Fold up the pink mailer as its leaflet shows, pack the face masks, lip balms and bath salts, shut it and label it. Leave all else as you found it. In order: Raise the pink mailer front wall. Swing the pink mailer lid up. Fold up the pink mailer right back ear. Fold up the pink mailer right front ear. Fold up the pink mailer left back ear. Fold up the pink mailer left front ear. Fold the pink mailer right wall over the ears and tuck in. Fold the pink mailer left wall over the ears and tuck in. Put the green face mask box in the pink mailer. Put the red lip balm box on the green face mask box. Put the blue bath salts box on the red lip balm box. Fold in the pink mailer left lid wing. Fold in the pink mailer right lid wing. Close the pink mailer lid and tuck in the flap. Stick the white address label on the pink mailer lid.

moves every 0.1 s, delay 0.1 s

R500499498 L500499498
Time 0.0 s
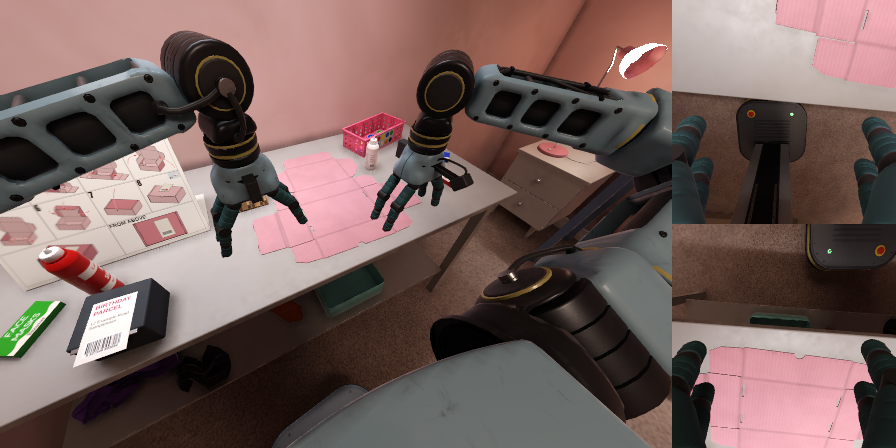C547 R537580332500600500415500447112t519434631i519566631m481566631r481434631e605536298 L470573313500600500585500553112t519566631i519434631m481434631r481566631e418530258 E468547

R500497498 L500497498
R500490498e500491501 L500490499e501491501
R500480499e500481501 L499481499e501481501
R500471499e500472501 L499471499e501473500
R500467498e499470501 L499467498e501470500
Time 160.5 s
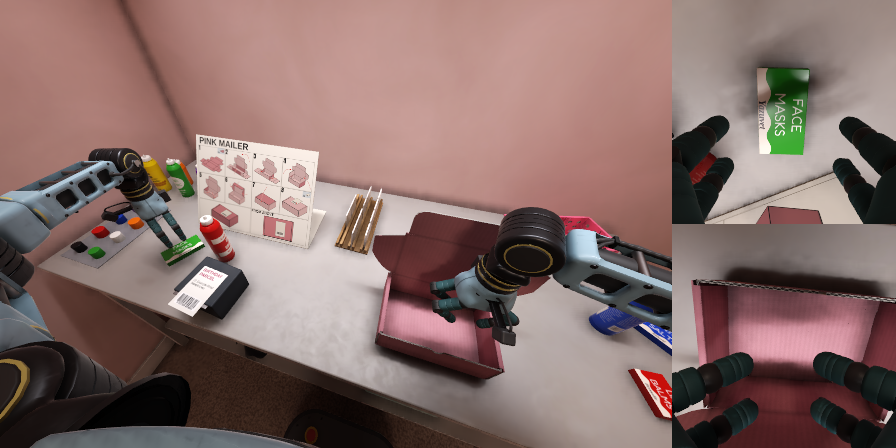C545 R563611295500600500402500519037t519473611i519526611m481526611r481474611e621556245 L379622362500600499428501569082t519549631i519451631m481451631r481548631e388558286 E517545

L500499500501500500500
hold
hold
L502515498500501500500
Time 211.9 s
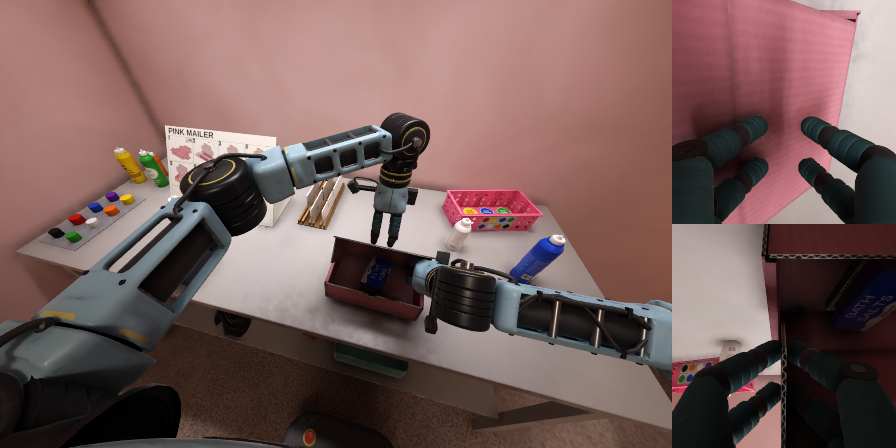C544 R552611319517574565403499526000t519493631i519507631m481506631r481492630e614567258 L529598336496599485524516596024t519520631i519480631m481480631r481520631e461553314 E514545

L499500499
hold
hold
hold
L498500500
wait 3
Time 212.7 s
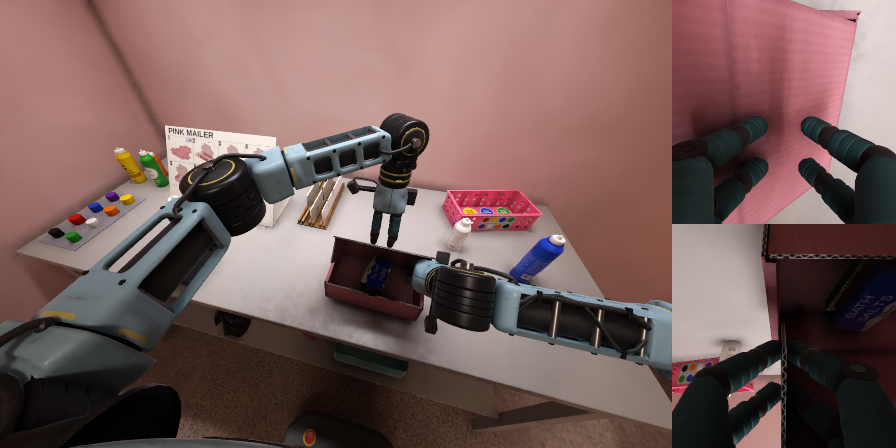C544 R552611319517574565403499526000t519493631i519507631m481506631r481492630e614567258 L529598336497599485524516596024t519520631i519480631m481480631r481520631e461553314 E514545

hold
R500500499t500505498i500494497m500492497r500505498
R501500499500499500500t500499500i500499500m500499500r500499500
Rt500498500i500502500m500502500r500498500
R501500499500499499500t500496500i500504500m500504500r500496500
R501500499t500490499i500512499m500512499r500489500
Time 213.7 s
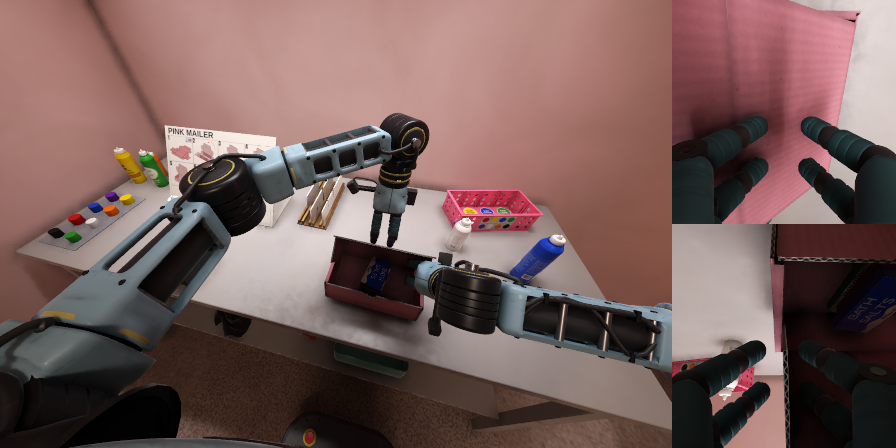C544 R553610318516575564403500524024t519479631i519519631m481520631r481481631e615566256 L529598336497599485524516596023t519520631i519481631m481480631r481520631e461553314 E514545

R498470472489499498500
R515475473484493495500m500499500
R535482477480485493500 L499502498
R552490485483476491500 L498511492
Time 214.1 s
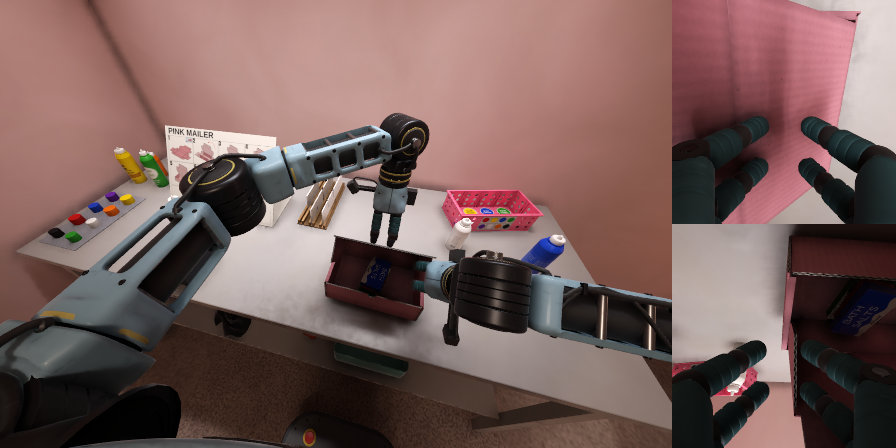C544 R554602310516582555402505521025t519479631i519520631m481520631r481480631e616562255 L529598336497599485524516596023t519520631i519481631m481480631r481520631e461553314 E514545

R558498495488468492500 L497523485500501501500i500497500
R552508513491463495500 L496534481i500497501
R544516530492461497500 L495538482
R536523544491460498500 L495529488i500497501
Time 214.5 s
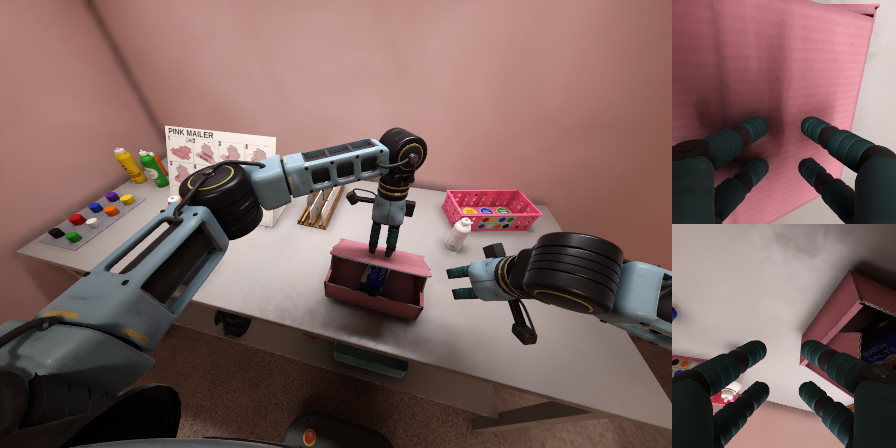C544 R570603310506588546402513487025t519480631i519520631m481520631r481480631e625559237 L528605333495599485525516596023t519520631i519481631m481480631r481520631e459556315 E514545

R532527552491460498500 L496515494i500497501
R525530557492459499500 L498488499
R517532560494460500500 L499462501
R499533563498462501500e476514554 L498440494
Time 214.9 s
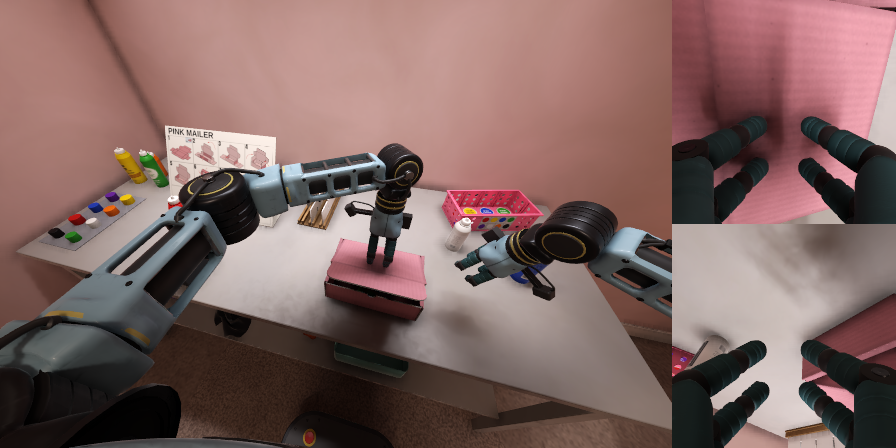C544 R580611325489593536416511446025t519480631i519520631m481520631r481480631e625560237 L527608331495599485525516596024t519520631i519479631m481480631r481520631e457559314 E514545

R481534564503465502500e469517558 L495427483499500500500e497458498
R465535564507468503500e462520559 L492424472i500499500e493449496
R457534563509471504500 L488427462497500500500i500501499e489442493
R451534560509473504500 L485444449495500501500e484455493
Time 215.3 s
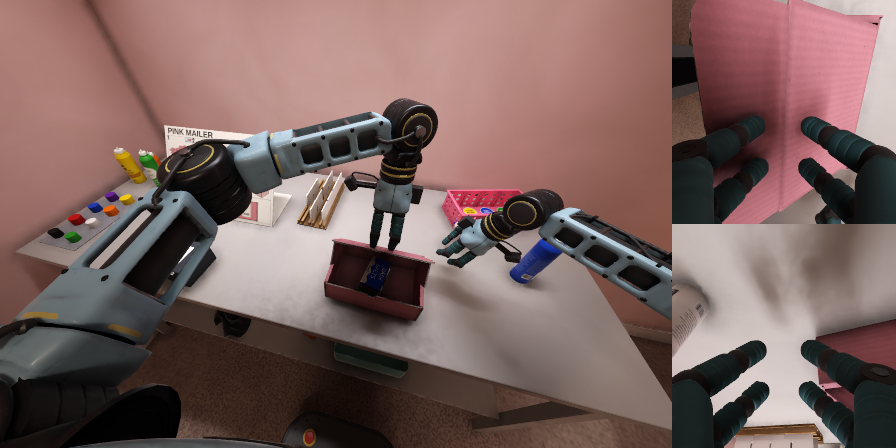C545 R575621344474592530442509419025t519480631i519520631m481520631r481480631e617565253 L526587326496599484525516596026t519520631i519478632m481480631r481520631e456548314 E514545

R448533556509476504500 L483464439493500502500
R443529548508481503500 L483490439492500502500i500501500
R438525539506486502500 L485507447492500502500
R433520528504492501500 L489512464
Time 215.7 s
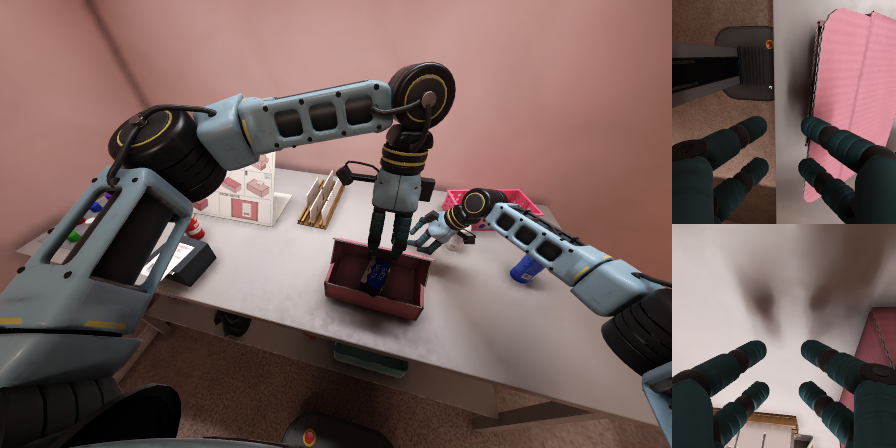C544 R560631362462588529463514408025t519480631i519520631m481520631r481480631e601572270 L522576309495598479525522594024t519520631i519480631m481480631r481520631e450536313 E514545

R432516519
R438512507
R448509497e476502509
R466506493
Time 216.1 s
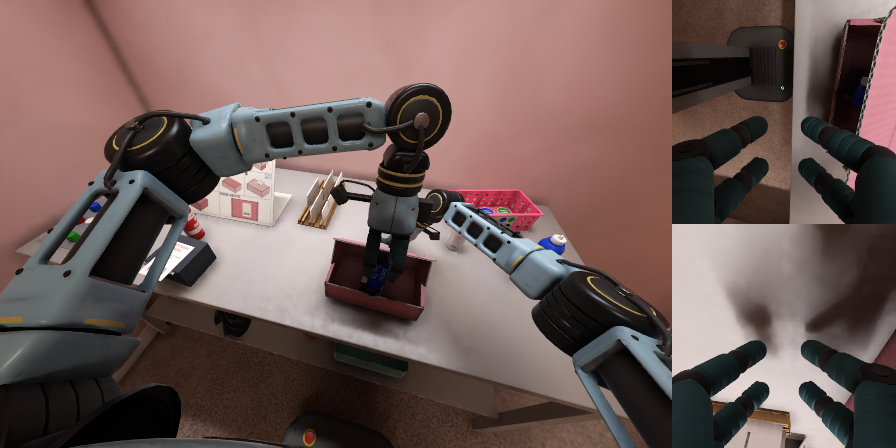C545 R541636368460587529468516407025t519480631i519520631m481520631r481480631e585575278 L520579302494597475524526594024t519520631i519480631m481480631r481520631e448538313 E514545

R481502494 L500500498
hold
hold
hold
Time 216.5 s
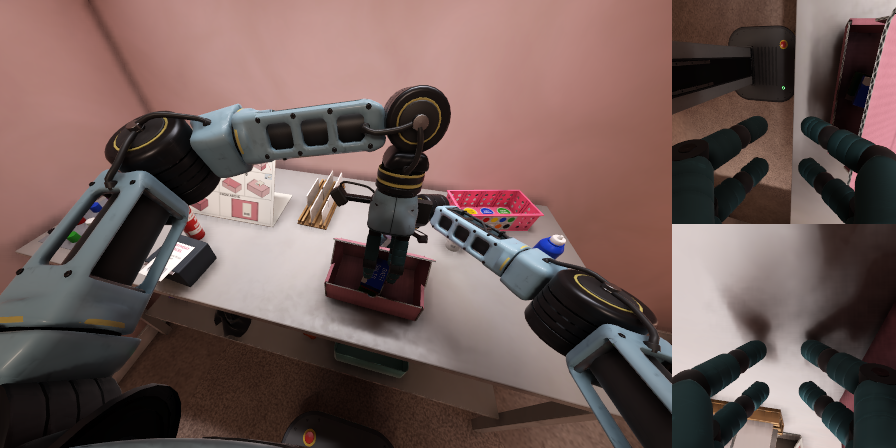C544 R535637367460587529467516407025t519480631i519520631m481520631r481480631e582575279 L520579302494597475524526593024t519520631i519480631m481480631r481520631e448538313 E514545

hold
hold
hold
L500500499
R500499498
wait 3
R502499498500501500500 L501507506499502501500
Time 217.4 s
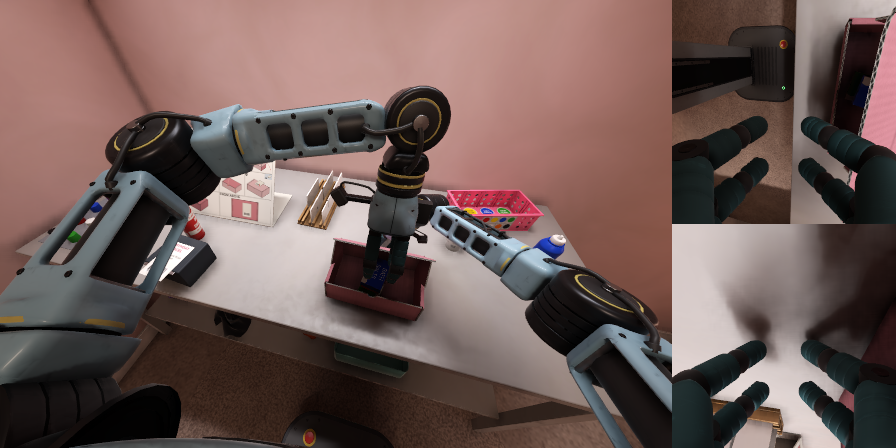C545 R535637366460587529468516407025t519480631i519520631m481520631r481480631e582575279 L520580302494597475524526593024t519520631i519480631m481480631r481520631e448538313 E514545

R504499497500502500500 L502514513498504501500
R506499496500504500500 L503518514
R506499496500504500500 L502518509
L500518501501501500500
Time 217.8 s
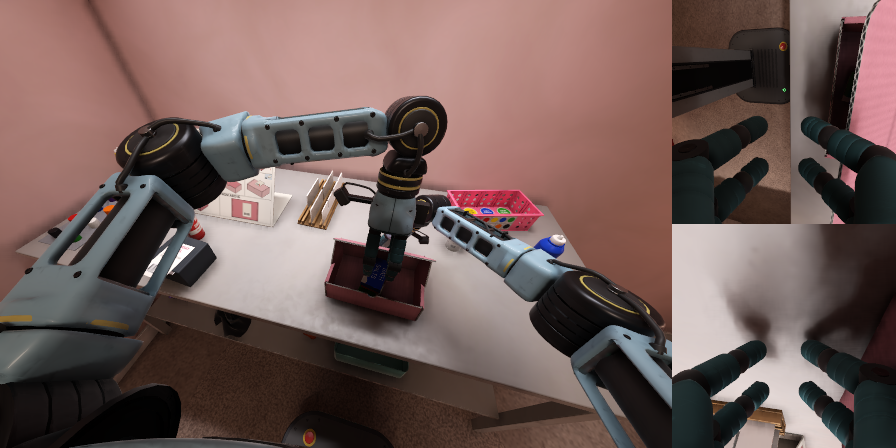C545 R536637366460587530465516408025t519480631i519520631m481520631r481480631e584575278 L521583305492596473527528592024t519520631i519480631m481480631r481520631e449540314 E514545

L497519494503500499500
R500499498 L496523488506500498500
L495528486508500497500r500502501
Rm500501500 L495533487510500497500t500503501
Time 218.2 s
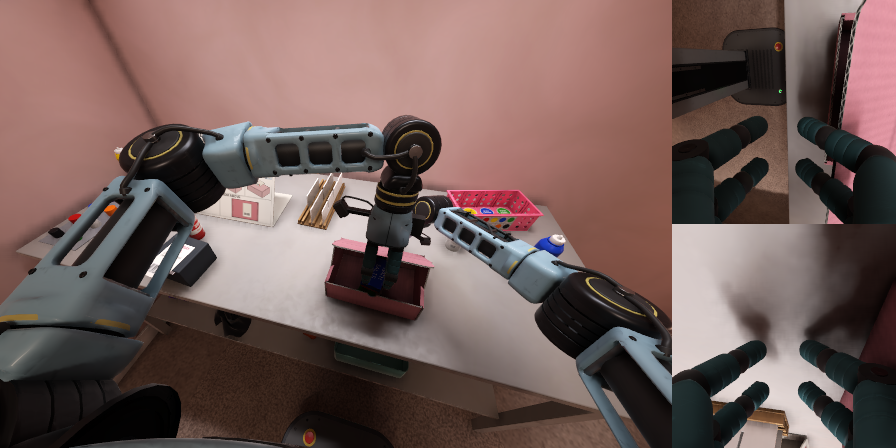C544 R537637366461587531463516408024t519480631i519519631m481519631r481480631e585575278 L520589304493597477528524593021t519517630i519480631m481480631r481517630e449542315 E514545

L496537489512500496500t500505501r500505502
Rm500503501 L497539492514500496500t500507502r500508502
L498541496516500495500t500510502r500510503
Ri500504500m500506501 L500541501517500495500t500512503r500512503
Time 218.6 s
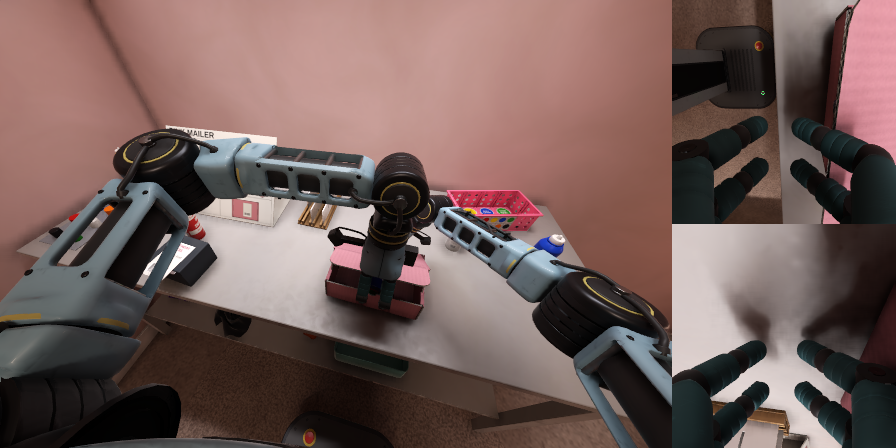C544 R538637367461587531463516408022t519480631i519517631m481516631r481480631e585575279 L519599301497600491529510595017t519513629i519480631m481480631r481513629e445544315 E514545

Rm500507501 L501541505517500495500t500513503r500513503
Ri500504500m500506500 L502538507517500495500t500510502r500511502
Ri500504500 L503536510517500495500
Rm500504500 L504533514516500495500r500505501
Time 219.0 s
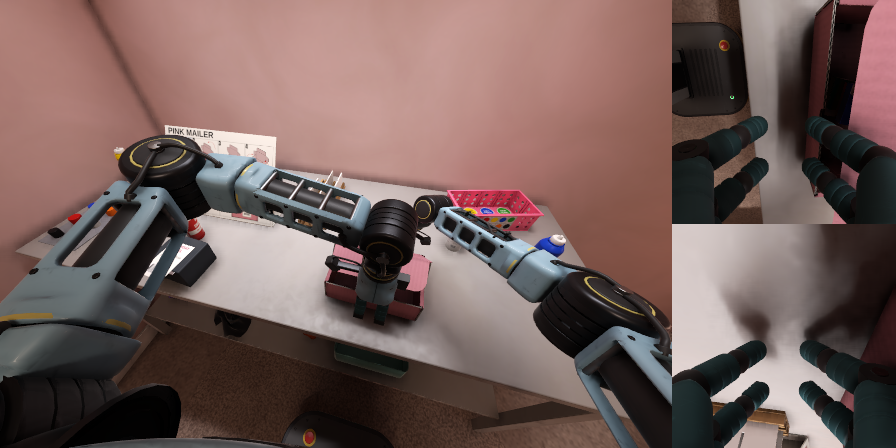C545 R537637366461587530463516408024t519480631i519520631m481520631r481480631e585575278 L520612302502600509529491595028t519524632i519480631m481480631r481524632e445546315 E514545

L505530517514500495500t500496499i500505499m500504499r500494499
L504521514510500496500t500488497i500512496m500511497r500484495
Ri500501500m500502500 L502512506t500482494i500520492m500520493r500476491
L496504489t500485494i500518492m500519492r500479491
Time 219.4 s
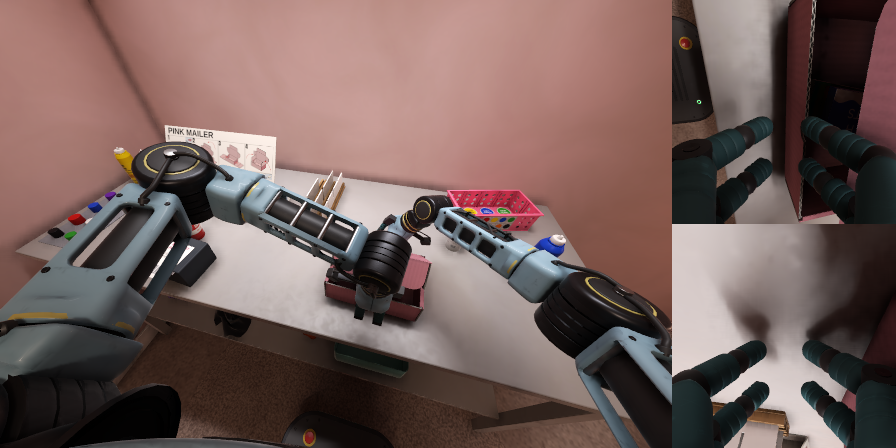C545 R537637366461587531463516408026t519480631i519522631m481522631r481480631e585575278 L521620307507597523528476593015t519517630i519487629m481486629r481516630e446548315 E514545

Rm500501500 L491500472t500506502i500490503m500491503r500508503
L488498460t500513505
Ri500499500 L487495456499500501500t500514505e507495499
Rm500501500 L488484458497500501500t500509503
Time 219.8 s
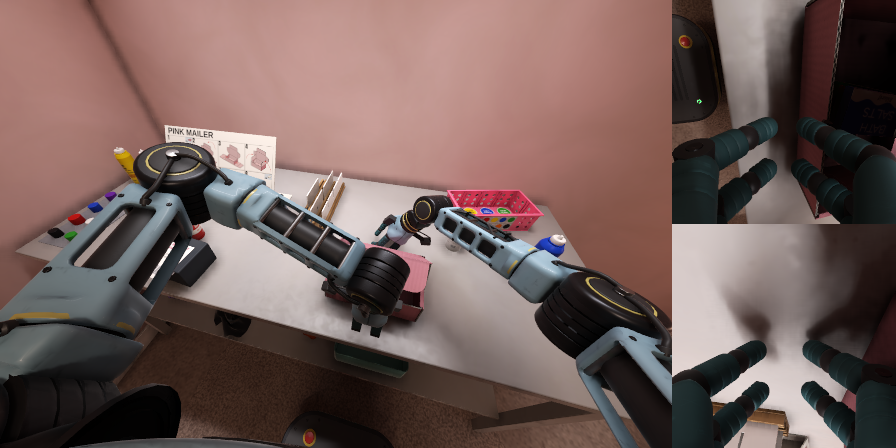C545 R537637366461587531463516408026t519480631i519522631m481522631r481480631e585575278 L519620300508597525527474593018t519519631i519485630m481484630r481516630e446549315 E514545

Rm500499500 L490470465496500502500t500501500
Ri500499500 L493452478495500502500t500497499r500501500
L497440491494500502500
Rm500499500 L500433503493500502500
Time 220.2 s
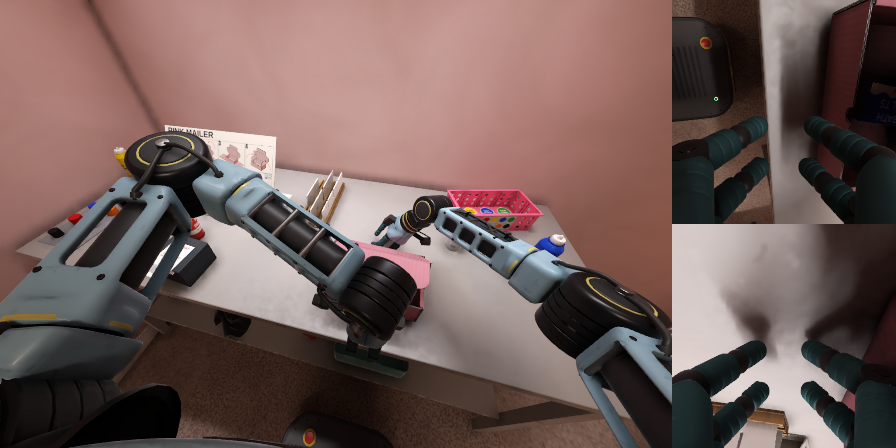C544 R537637366461587531464516408025t519480631i519521631m481521631r481480631e585575278 L516611290506597521528478593025t519522631i519480631m481480631r481520631e447545315 E514545

L504434514492501503500
Rm500499500 L509450530490501503500
L514468545489501503500
L517485557488500503500
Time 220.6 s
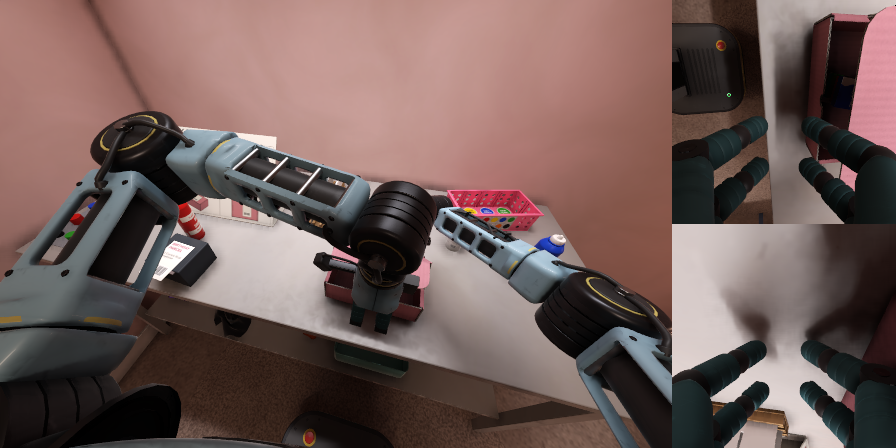C544 R537637366461587531464516408025t519480631i519520631m481520631r481480631e585575278 L518593295504599513529486595024t519521631i519480631m481480631r481520631e444538314 E514545

L518494564489500503500
L519499566489500503500
L518500562490500503500
L513501546493500502500
